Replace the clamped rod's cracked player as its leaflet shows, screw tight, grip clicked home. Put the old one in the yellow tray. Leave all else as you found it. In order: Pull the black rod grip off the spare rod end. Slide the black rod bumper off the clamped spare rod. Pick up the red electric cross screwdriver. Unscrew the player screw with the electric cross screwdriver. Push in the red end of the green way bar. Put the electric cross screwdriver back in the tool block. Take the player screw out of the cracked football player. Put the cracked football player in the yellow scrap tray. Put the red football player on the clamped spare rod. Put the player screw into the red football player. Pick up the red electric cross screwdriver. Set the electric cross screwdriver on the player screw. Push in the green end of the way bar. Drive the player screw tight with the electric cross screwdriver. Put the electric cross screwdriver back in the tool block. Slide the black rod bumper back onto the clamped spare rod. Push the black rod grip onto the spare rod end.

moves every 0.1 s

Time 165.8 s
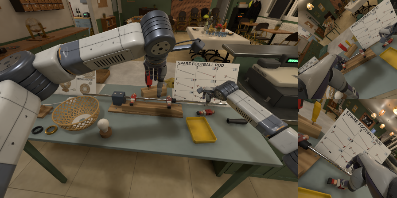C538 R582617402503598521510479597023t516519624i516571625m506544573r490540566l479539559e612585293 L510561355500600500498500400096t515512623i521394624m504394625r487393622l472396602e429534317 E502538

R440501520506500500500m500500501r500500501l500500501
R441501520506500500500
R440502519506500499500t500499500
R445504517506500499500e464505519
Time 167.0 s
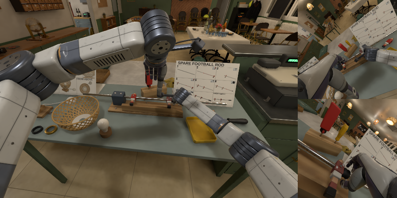C538 R541627415503594534510466594029t515516624i516577625m506544574r490540567l479539560e584593306 L510561355500600500498500400096t515512623i521394624m504394625r487393622l472396602e429534317 E502538

hold
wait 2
Rt500505500i500495500
hold
Rt500505500
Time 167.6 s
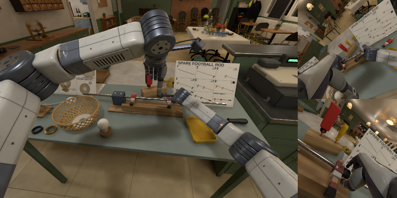C538 R541627415503594534510466594024t515520625i516573625m506544574r490540567l479539560e584593306 L510561355500600500498500400096t515512623i521394624m504394625r487393622l472396602e429534317 E502538

Rt500505500i500496500
Rt500504500i500496500
Rt500504500i500496500
Rt499504500i499495500
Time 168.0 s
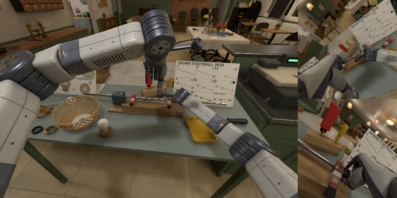C538 R541627415503594534510466594017t515524625i516569625m506544574r490540567l479539560e584593306 L510561355500600500498500400096t515512623i521394624m504394625r487393622l472396602e429534317 E502538

Rt499505500
Rt500500499i500498500
Rt501505499i501495499m500500499r500500499l500500499
Rt501511497i501490497m500500497r500500497l500500497
